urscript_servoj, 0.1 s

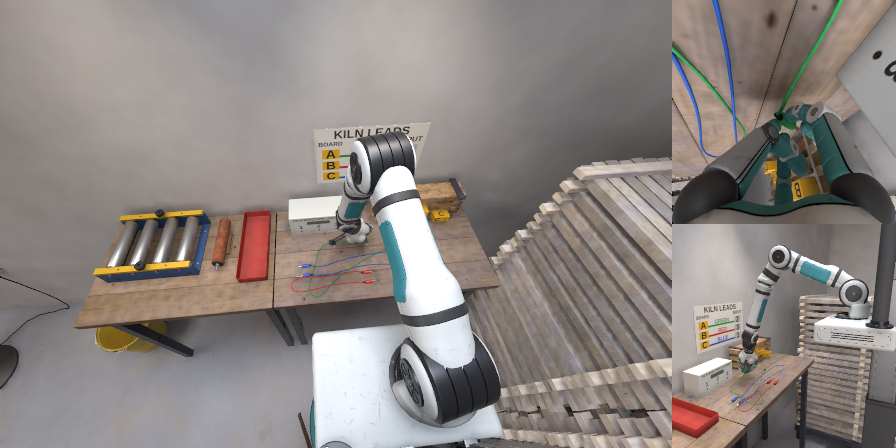R joints -11 58 103 -80 20 123, 615 22 55, 30 -28 -91, 76 -51 41, 43, tips 0 28 100, 13 -2 145, 18 24 147, -18 24 147, -12 -2 144. Torso joints 857. Base. Camera 17 180 974, 59 -6 -81, -10 -100 0
servoj([-0.1903, 1.0195, 1.7990, -1.3977, 0.3466, 2.1411])
rq_move(186)
set_thumb([0.000, 0.028, 0.100])
set_index([0.013, -0.002, 0.145])
set_middle([0.018, 0.024, 0.147])
set_ring([-0.018, 0.024, 0.147])
set_little([-0.012, -0.002, 0.144])
set_torso([0.857])
set_base([0.000, 0.000, 0.0000])

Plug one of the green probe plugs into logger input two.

servoj([-0.2515, 1.0146, 1.8145, -1.4668, 0.3190, 2.1161])
set_thumb([0.000, 0.027, 0.099])
set_index([0.000, -0.001, 0.137])
set_middle([0.018, 0.025, 0.146])
set_ring([-0.018, 0.025, 0.147])
set_little([0.000, -0.001, 0.137])
set_base([0.000, 0.000, 0.0002])
